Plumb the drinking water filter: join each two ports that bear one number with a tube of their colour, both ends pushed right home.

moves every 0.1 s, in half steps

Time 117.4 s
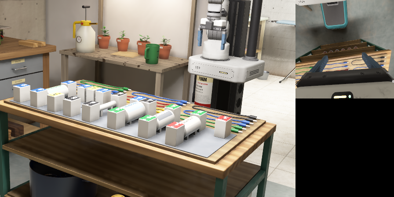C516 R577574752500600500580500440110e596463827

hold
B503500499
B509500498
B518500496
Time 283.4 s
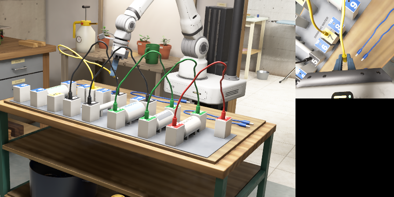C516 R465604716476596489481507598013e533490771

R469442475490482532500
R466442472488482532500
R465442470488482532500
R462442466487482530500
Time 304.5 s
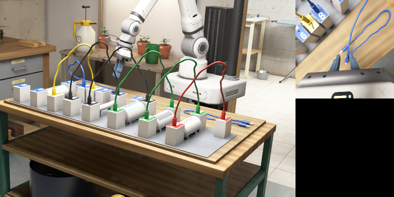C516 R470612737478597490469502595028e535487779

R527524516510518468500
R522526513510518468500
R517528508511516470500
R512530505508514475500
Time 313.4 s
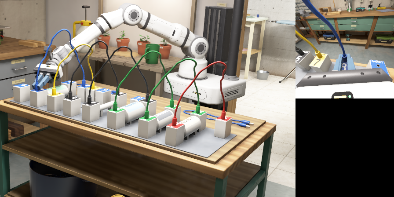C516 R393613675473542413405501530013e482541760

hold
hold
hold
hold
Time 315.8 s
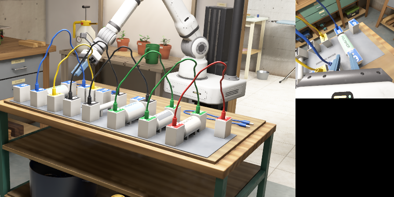C516 R427606713446569451445515582028e514499772

R534506528512530482500
R534506528511530480500
R536508526509530481500
R536508526509530479500
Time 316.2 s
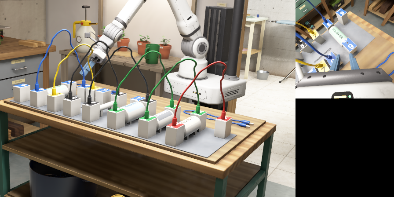C516 R434608719447579469467514593028e520495772

R536508526508530477500
R537508523506528476500
R537508521506526474500
R537510521506526474500
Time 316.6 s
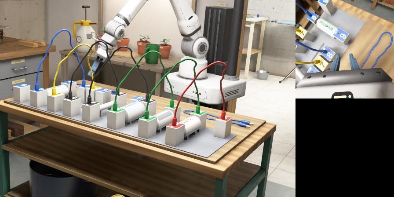C516 R441609724456588482487514598028e523494772

R534510520503526472500
R534510520501524473500
R534510520501524471500
R536510518501524471500
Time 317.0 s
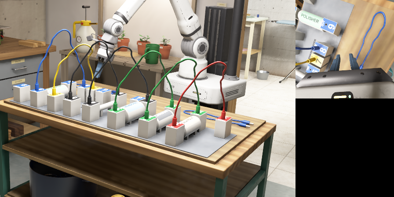C516 R449612729475596491511512599028e523493772

R533512516498522469500
R533512514498520469500
R530512513496520470500
R530512511496522470500
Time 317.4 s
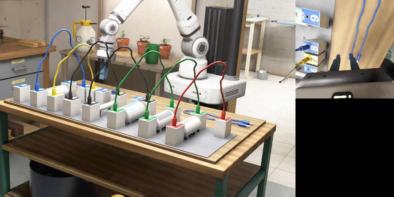C516 R456614732495600491528510595028e520495773

R530514511496520468500
R527516509494520469500
R525516508494518469500
R522518507494518469500
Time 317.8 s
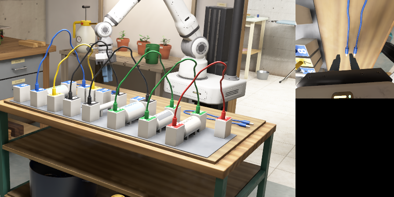C516 R461617734514598488542505591028e515498773

R517518502492518469500
R515520500490516471500
R513524501492512477500
R506522500496508485500
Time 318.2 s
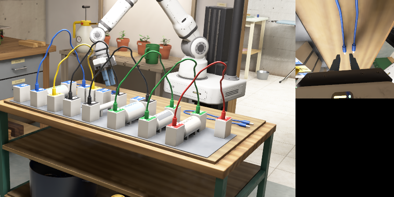C516 R465622734533592479554500584028e507503774

R502516499498504492500
R502510499499502496500
hold
hold
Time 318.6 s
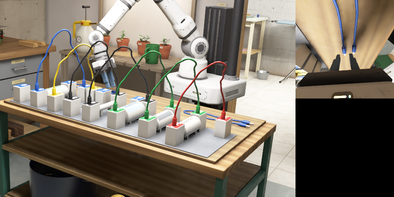C516 R465624734535591478555499584028e505505773

hold
R500508500
R500518500
R502534499
R502544499498500501500
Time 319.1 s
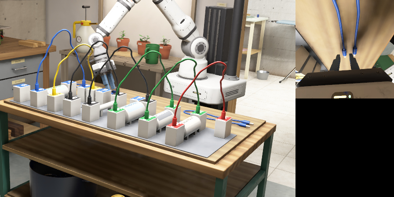C516 R465628734535591478555499584028e503506772

R502536499
R500520500
R500508500
hold
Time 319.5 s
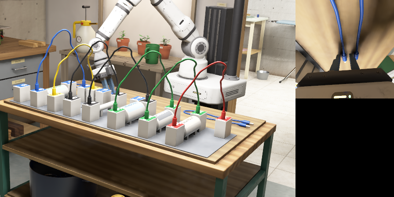C516 R465633734535591477555500584028e501509771

R500506500500500500472
hold
hold
hold
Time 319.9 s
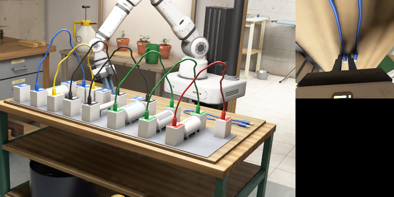C516 R465633734535591478555499584014e501509771

hold
hold
R499504498
R499498498
R500484500503498503500
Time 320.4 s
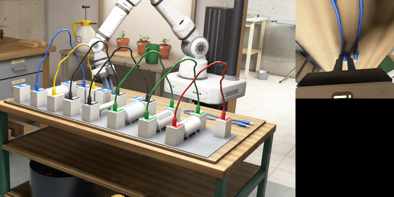C516 R465633734535591478555500584013e501509771

R501464504507496504500
R503454510513492509500
R502458514521488515500
R501462518525488518500
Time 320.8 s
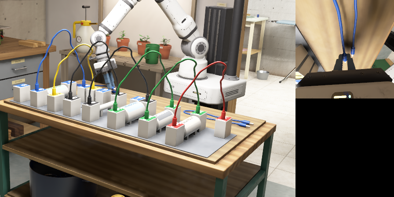C516 R465625736529595488550496586013e508503772

R500464525528486521500
R499466529529486523500
R500466531527488524500
R498466533527488526500
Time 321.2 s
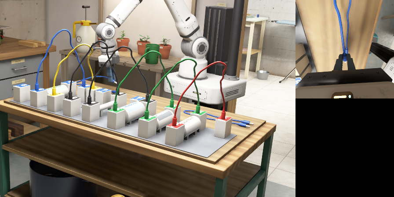C516 R465618740515599507544487589013e517497771

R497466536527488526500
R495466536526488528500
R489466536522488529500
R483466531520488530500
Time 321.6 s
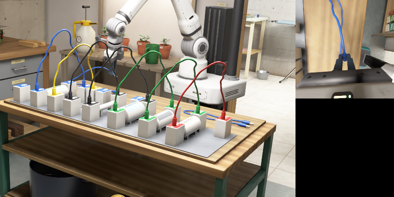C516 R464611748494597526539479589013e526492773

R476466525519488532500
R467466515517488533500
R460468506515486533500
R455474495513484534500
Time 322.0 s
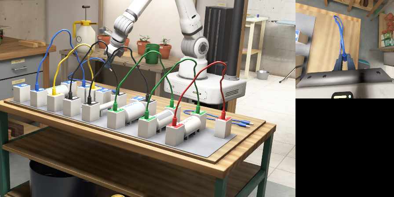C516 R457603752466587536536476590013e531490774

R450480484511482534500
R448482476509480533500
R449486470508478531500
R450488466504478532500
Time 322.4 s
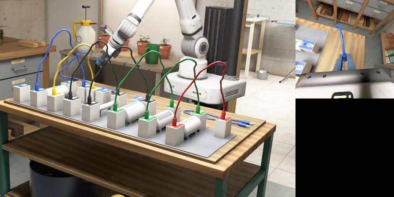C516 R446599748442574535528478593013e531491771

R449490462502476532500
R448492458500474531500
R449494455497472528500
R449494449494470526500
